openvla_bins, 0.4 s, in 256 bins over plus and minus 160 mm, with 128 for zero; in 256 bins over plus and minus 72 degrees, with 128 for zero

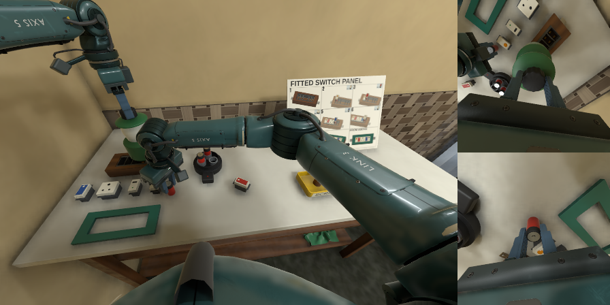R -193 106 504, -12 70 70, -45 59 -67, 25. L -300 -122 466, 0 75 66, -58 -53 61, 41. Base. Head -9 41. Camera 1250, 0 -75 -66

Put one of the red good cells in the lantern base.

128 119 120 128 128 128 44 128 128 128 128 128 128 75 128 128 128 128 128
